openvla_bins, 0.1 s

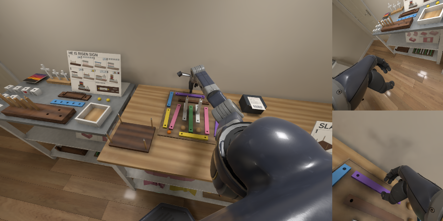R 182 -152 912, 0 69 72, 19 -71 68, 32, tips 15 24 124, 24 70 126, 6 70 125, -10 40 66, -21 39 60. L -538 290 272, 0 69 72, 70 52 -49, 32, tips 15 -23 124, 23 -70 125, 7 -70 125, -10 -40 66, -22 -39 59. Base. Head -34 46. Camera 619, 0 -69 -72

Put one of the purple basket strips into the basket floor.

128 131 131 128 127 127 86 128 128 128 128 128 128 128 128 128 128 128 128 128 128 128 128 128 128 128 128 128 86 128 128 128 128 128 128 128 128 128 128 128 128 128 128 128 128 128 128 128 128
